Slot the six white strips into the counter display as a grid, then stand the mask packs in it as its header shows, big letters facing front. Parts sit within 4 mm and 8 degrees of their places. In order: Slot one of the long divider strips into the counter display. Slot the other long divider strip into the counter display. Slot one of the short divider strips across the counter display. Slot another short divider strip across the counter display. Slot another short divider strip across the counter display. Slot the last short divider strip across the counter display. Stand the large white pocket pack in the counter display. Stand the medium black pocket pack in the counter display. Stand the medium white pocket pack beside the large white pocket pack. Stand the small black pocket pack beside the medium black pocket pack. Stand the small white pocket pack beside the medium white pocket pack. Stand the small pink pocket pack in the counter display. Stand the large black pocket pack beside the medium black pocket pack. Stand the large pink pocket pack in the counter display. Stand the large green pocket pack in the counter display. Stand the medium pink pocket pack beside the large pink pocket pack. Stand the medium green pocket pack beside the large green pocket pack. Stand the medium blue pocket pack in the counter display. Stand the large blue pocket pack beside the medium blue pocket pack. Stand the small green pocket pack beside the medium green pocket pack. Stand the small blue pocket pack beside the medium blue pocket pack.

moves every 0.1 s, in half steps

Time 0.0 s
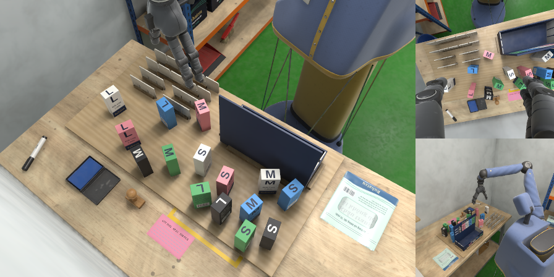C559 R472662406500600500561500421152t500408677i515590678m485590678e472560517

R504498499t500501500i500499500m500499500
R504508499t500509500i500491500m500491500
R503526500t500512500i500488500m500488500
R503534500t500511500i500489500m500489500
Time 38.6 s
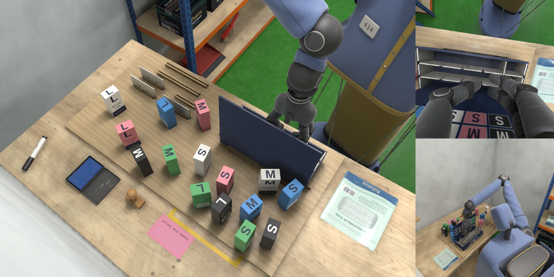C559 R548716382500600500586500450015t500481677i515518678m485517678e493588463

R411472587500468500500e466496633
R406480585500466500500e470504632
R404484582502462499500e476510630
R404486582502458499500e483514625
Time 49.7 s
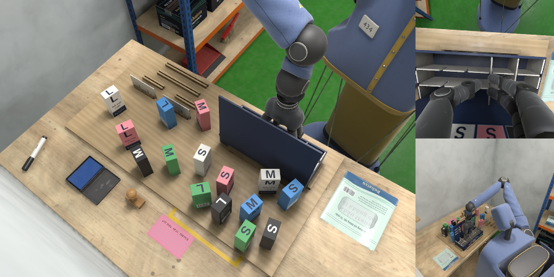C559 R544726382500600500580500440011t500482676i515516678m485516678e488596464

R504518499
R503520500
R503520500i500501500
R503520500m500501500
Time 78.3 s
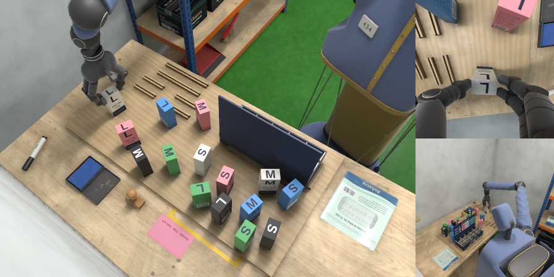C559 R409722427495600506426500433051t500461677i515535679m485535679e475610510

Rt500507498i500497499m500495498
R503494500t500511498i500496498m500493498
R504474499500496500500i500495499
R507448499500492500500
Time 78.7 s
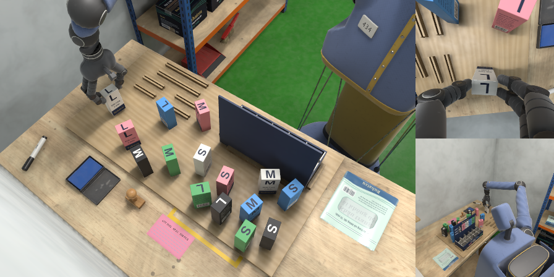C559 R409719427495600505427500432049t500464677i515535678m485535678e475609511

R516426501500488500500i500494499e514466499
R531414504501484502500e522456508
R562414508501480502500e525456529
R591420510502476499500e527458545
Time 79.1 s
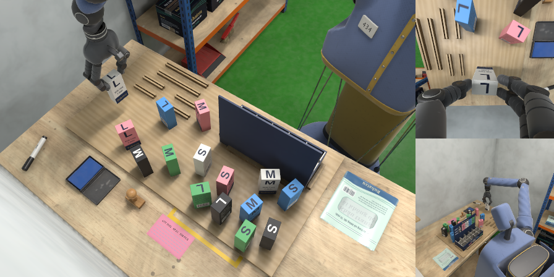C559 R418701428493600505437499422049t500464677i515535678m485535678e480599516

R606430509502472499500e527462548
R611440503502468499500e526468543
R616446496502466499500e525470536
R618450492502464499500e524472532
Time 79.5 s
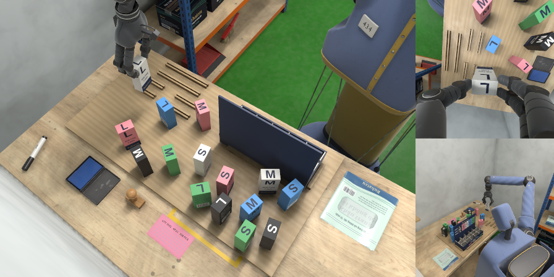C559 R443688429491600503458499409049t500464677i515535678m485535678e487590527

R620454488502464499500e522474526
R621456483502462499500e521474517
R621460477500460497500e522474508
R622462471500460497500e521474501
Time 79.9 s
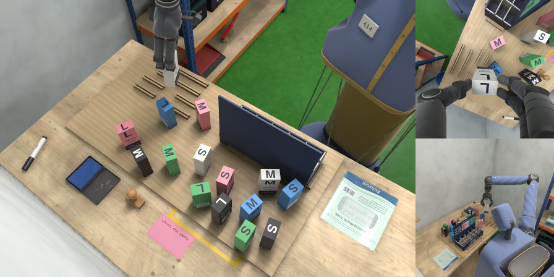C559 R469679425489599501487500401049t500464677i515535678m485535678e493583532

R620464465502458499500e518474494
R619468461502458499500e522466486
R617472455499460498500e538446478
R616474448499460498500e539448472
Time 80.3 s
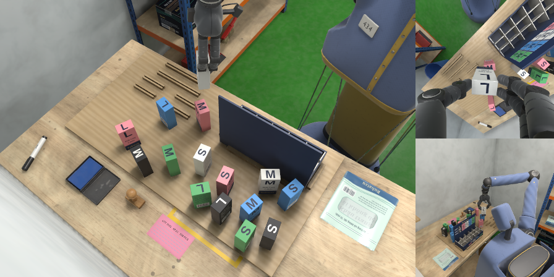C559 R494673417488599498518500402049t500464677i515535678m485535678e501572528

R616478443499458498500e525464460
R612484439499460498500e516474452
R607488432499462498500e512478443
R604494425499462498500e511482433
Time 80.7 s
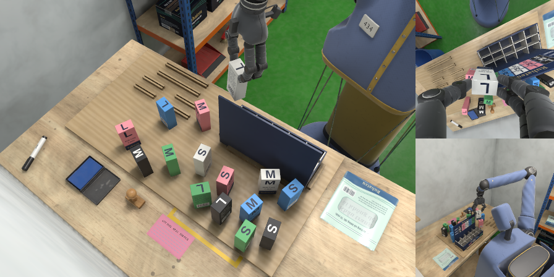C559 R518670403489599495547501412049t500464677i515535678m485535678e507564516

R602504419499462498500e508484423
R596514415499464498500e505490415
R579530416498468497500e500502412
R561552422498472497500e489516415
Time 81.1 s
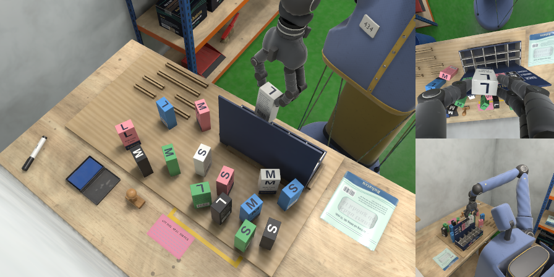C559 R536675385491599492568501427049t500464677i515535678m485535678e510560496

R534580446497476500500e472534428
R510600470497478500500
R496598485498480497500e439568461
R494584489498484497500
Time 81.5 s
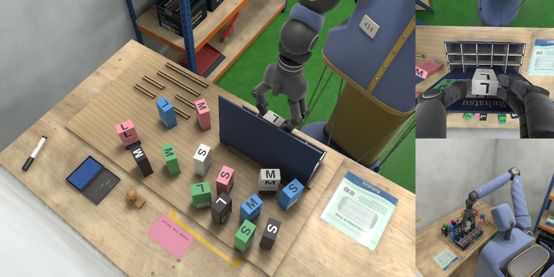C559 R538696379493599490579500439049t500464677i515535678m485535678e503569482

R498560491497492500500
R504534495498496501500
R506514498
hold
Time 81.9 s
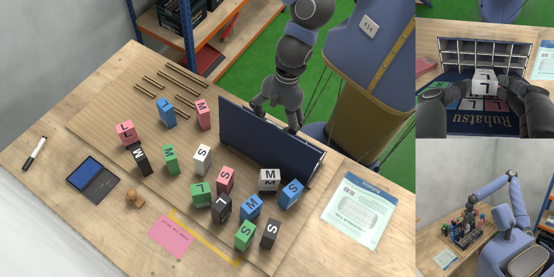C559 R538703378493599489581499441049t500464677i515535678m485535678e499575478

hold
hold
R502498499
R502498499
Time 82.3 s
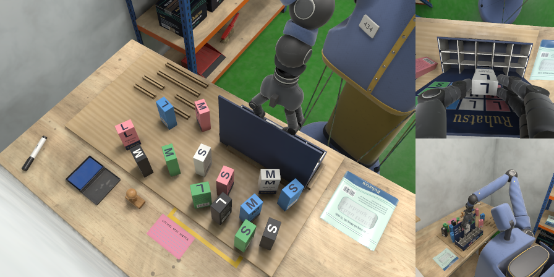C559 R537703378493599489581499441049t500464677i515535678m485535678e498575478

R498504497
R494508495503498500500
R496508495
R502508499500500500500
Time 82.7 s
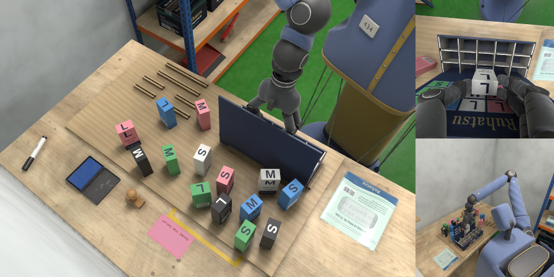C559 R536705377493599490581500442049t500464677i515535678m485535678e498576477

R503512500
R503518500
R504526499
R503536498e491518485
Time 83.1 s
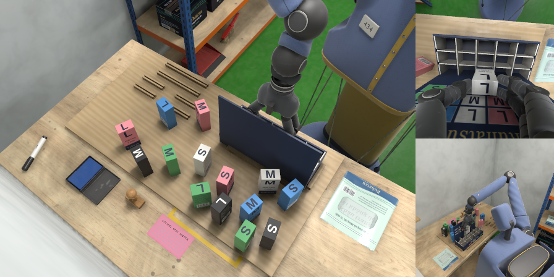C559 R536710378494599490581499441049t500464677i515535678m485535678e496579475

R503544498502500499500
R503548498
R502540499
R502526499
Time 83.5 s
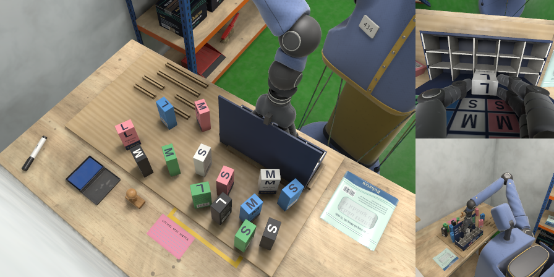C559 R536720377494599491581499441049t500464677i515535678m485535678e493584470

R503510500
hold
hold
hold
Rt500504499i500497499m500497499
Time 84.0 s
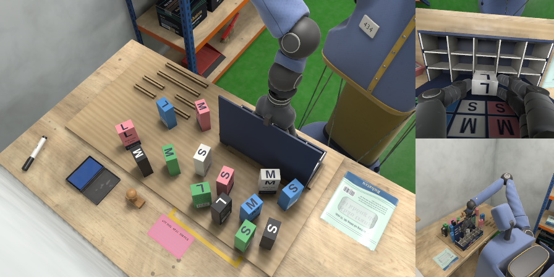C559 R536721377494599491581499441049t500463677i515535678m485535678e493585470

Rt500499500i500499500m500499500
Rt500498500i500502500m500501500
Rt500497500i500503500m500503500
Rt500497500i500504500m500504500
Rt500496500i500505500m500506500
Ri500503500
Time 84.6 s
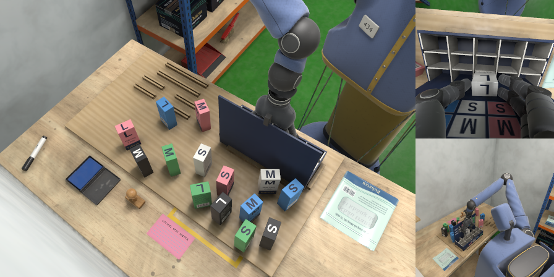C559 R536721377494599491581499441057t500459677i515539678m485539678e493585470

Rm500504500
R504496499m500503500
hold
R503482500m500501500
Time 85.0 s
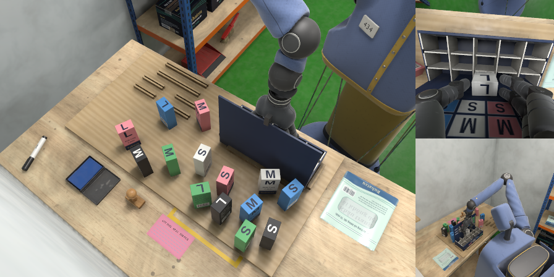C559 R536721377494599491581499441062t500458677i515540678m485542678e493585470

R503460500m500499500e511478517
R504428499t500498500i500503500m500501500e520462530
R504394499e529450544
R504376499t500498500e535444551
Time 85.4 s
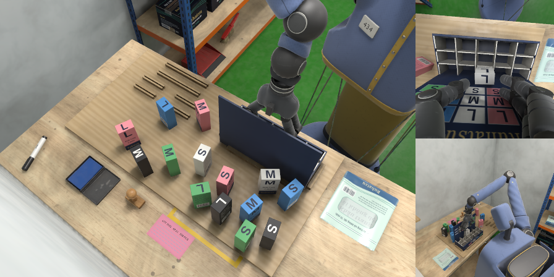C559 R536706377494599490581499441064t500456677i515542678m485543678e498576476

R504370499e538444549
R488378494e535454541
R462396487502504499500e526468533
R428426482503508498500e513484520
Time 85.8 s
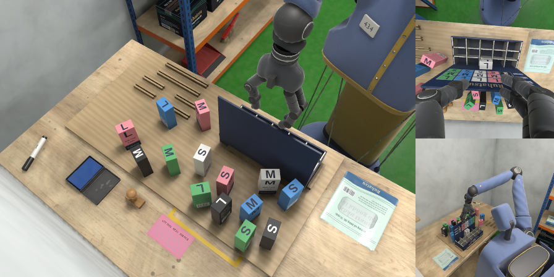C559 R532680376494599491580499440065t500456677i515543678m485543678e505566486

R396458477504510499500e500500503
R378486476504512499500e488514491
R374508478503514500500e481522485
R375520483503514500500e476528478
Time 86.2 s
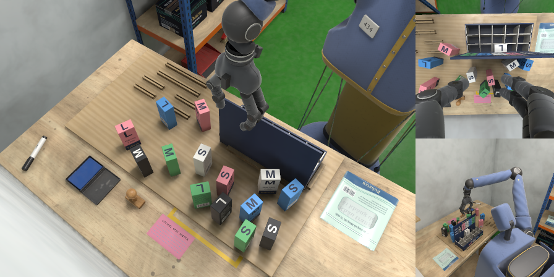C559 R506676371496600494575499434065t500455677i515543678m485543678e504567486

R376530487503516500500e474534472
R377540489503518500500e473538468
R379548490503518500500e470542465
R381554493503516500500e469548463
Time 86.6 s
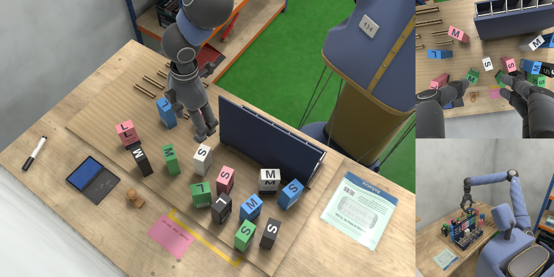C559 R479684368498600497566499425065t500455677i515543678m485543678e498575479

R384560497503516500500e468552462
R387566501503516500500e468556462
R393570502501514502500e466560463
R404572503501512502500e466564466
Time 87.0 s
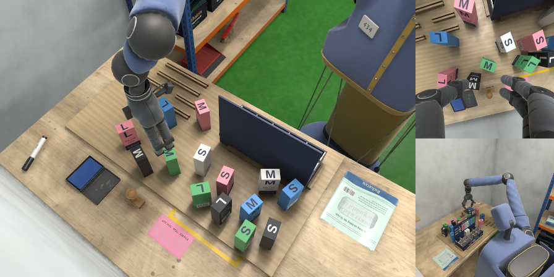C559 R453698368500600499556499417065t500455677i515543678m485543678e492586472

R421568506501508502500e459576473
R445558504501506502500e463570481
R470544503
R491524502500502503500
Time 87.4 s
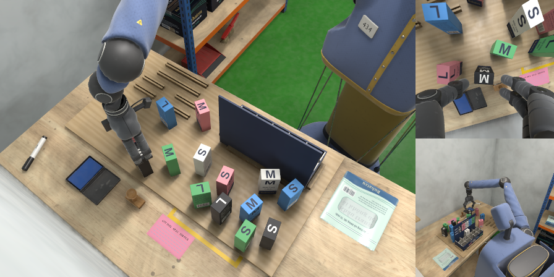C559 R439711369501600500552500415065t500455677i515543678m485543678e485598468

hold
R504498499
hold
hold
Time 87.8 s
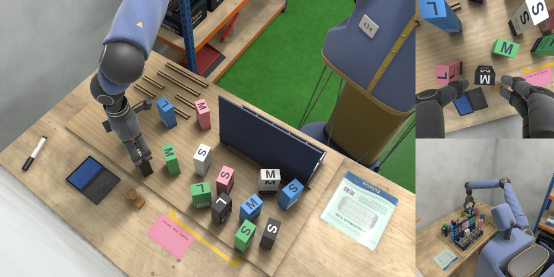C559 R439712369500600500552500415065t500455677i515543678m485543678e484599468

R502520499
R504542499t500504500i500496500m500496500
R504544499t500505500i500495500m500495500
R503532498t500505500m500495500
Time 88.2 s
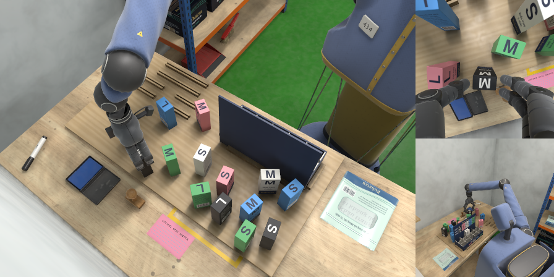C559 R439720369500600500552500415060t500458677i515541678m485541678e482603468

R504514499t500505500i500495500m500495500
Rt500505500i500495500m500495500
Rt500505500i500495500m500495500
Rt500501500i500499500m500495500
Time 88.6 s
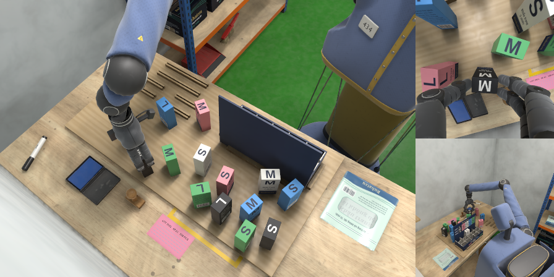C559 R439722369500600500552500415051t500462677i515536678m485536678e482604468

Rt500503499i500499499m500498499
Rt500506498i500496499m500497499
R503494500t500509498i500494499m500495499
R503472500
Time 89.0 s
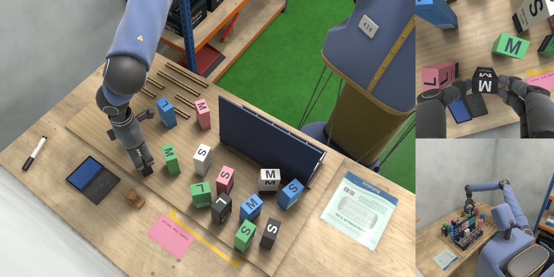C559 R439721369500600500552500415050t500464676i515536678m485536678e482604468

R506444501i500494499m500494499
R513412500501498502500e525456493
R526390500501494502500e535442493
R548384500500494500500e535440503
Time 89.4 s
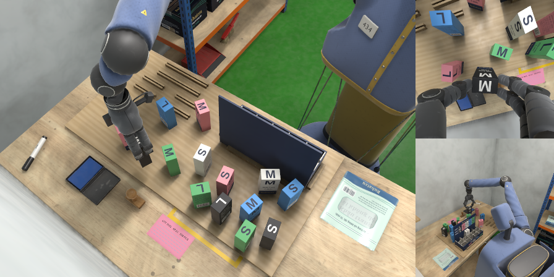C559 R443702369499600500554501416049t500464676i515536678m485536678e487594469

R570390502502494499500e534442511
R585400502502492499500e533444513
R594410501502490499500e532450516
R601416500502490499500e534452514
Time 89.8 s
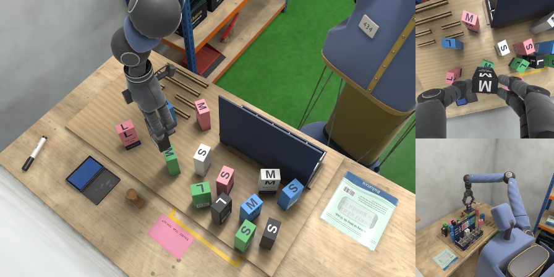C559 R461680370499600500560501420049t500464676i515536678m485536678e495580475

R606420499502490499500e534454514
R610426498500490497500e533458513
R614432497500490497500e537456512
R617436498500490497500e555442508
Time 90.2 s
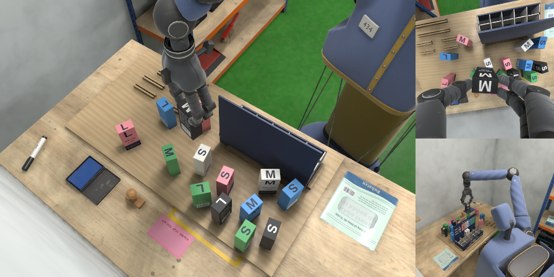C559 R485664370499600500566500424049t500464676i515536678m485536678e503569480

R620440495502490499500e561440506
R623446496502490499500e565440505
R625452494500488497500e558450506
R625460494500488497500e539468505
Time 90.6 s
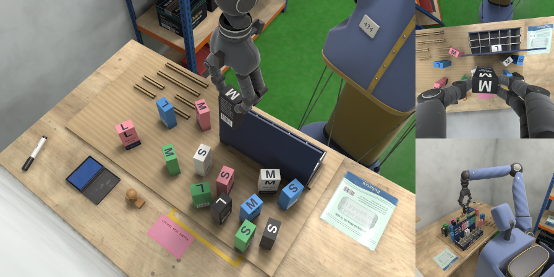C559 R511653369499600500572501430049t500464676i515536678m485536678e518555482

R626468493500490497500e529480498
R629478491500490497500e521486491
R631488490500490497500e516490485
R631506490500492497500e510498477
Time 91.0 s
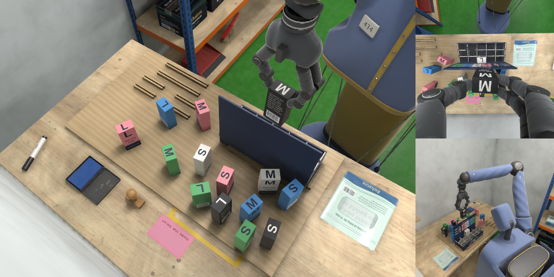C559 R539649368499600500576501436049t500464676i515536678m485536678e525550481

R628528489500492497500e489516463
R613554489500492497500e472532451
R593578489500492497500e468538446
R568602490500494497500e462544444
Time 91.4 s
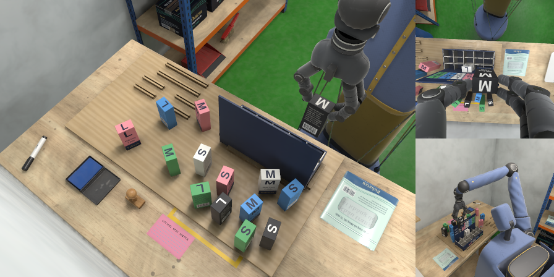C559 R561663366499600500580501440049t500464676i515536678m485536678e523554471

R546618494499494498500e456552443
R526626498e451560447
R512624499e452564448
R504610499e459558456
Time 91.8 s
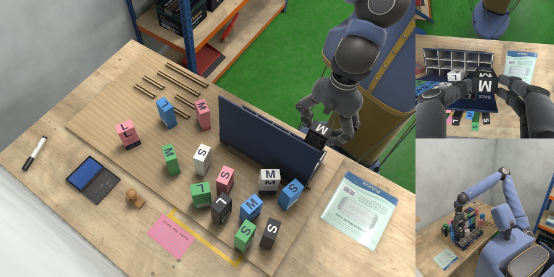C559 R565690365499600500581501442049t500464676i515536678m485536678e515566458

R503590500e467550464
R506560501e478536474
R506536501e485524484
R504516499500500500500e489512493
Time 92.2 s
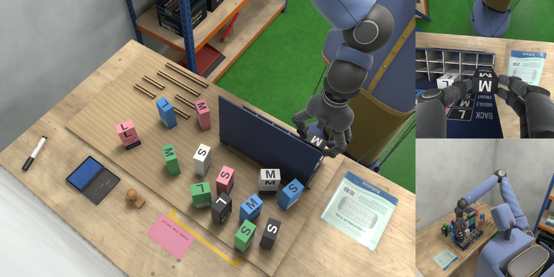C559 R566703366499600500581500442049t500464676i515536678m485536678e510573452

R503504500
hold
hold
R502506499499500498500
R501514502
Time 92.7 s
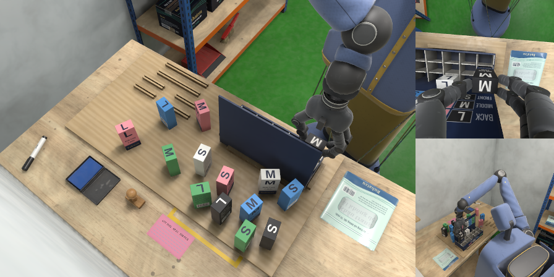C559 R566704366500600499581500442049t500464676i515536678m485536678e509574451

R501518502499500498500
R503520500
R503528500
R504536499
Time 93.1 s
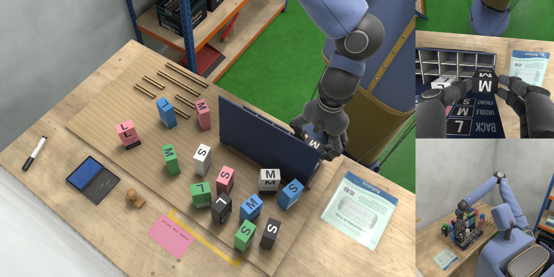C559 R565709366501600499581498442049t500464676i515536678m485536678e507578450

R504544499e491524479
R503548500e491524479
R501540502
R501526502
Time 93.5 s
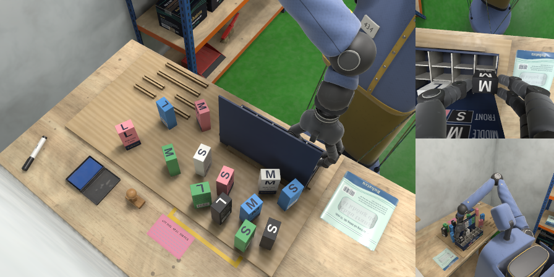C559 R565719366501600499581499442049t500464676i515536678m485536678e505583445

R503510500
R504502499
hold
hold
Rt500505499i500495499m500495499
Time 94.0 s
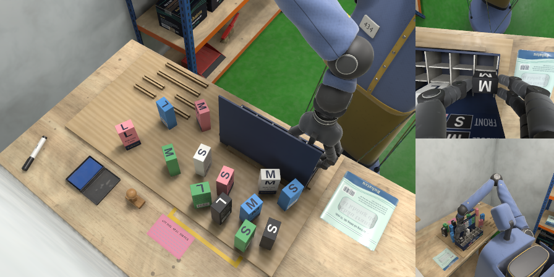C559 R565721366501600499581498442050t500464676i515536678m485536678e505584444

Rt500502500i500498500m500498500
R502496499t500499500i500501500m500501500
Rt500498500i500502500m500502500
Rt500497500i500504500m500504500
Rt500496500i500504500m500504500
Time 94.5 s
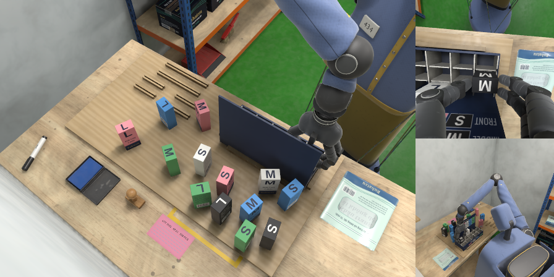C559 R565721366501600499581498442055t500461677i515539678m485538678e505584444

hold
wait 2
Rt500499500
R504492499
R504474499
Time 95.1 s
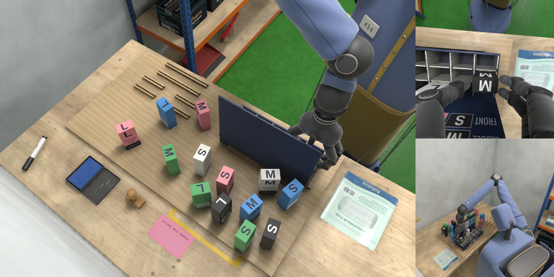C559 R565720366501600499581498442060t500458677i515541678m485541678e505584445

R503450500500496500500t500497500i500503500m500503500
R503420500498476501500e521452540
R504398499498454501500e532436548
R506394501501442502500e534438547
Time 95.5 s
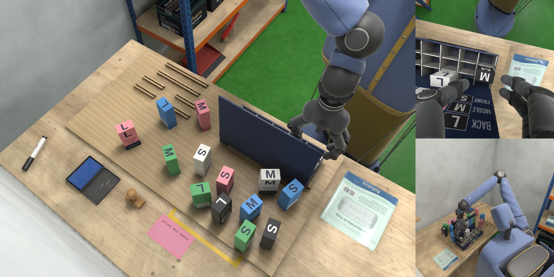C559 R565704366501600498591498458065t500456677i515543678m485543678e509574453

R503404500501438502500e533446543
R500414497500436500500e532452541
R498420497500434500500e531456540
R494426499500434500500e531460537
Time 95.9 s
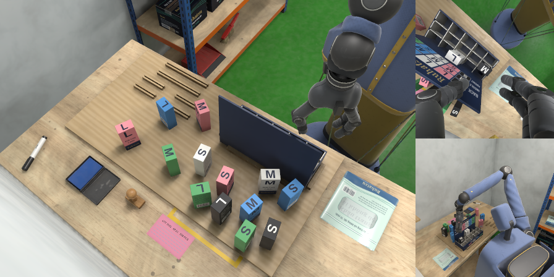C559 R565684366501600498600499506065t500455677i515543678m485543678e517562463

R492430499500434500500e531462537
R488434497498434501500e531466534
R481436495498434501500e530468530
R475442494500434500500e531470527
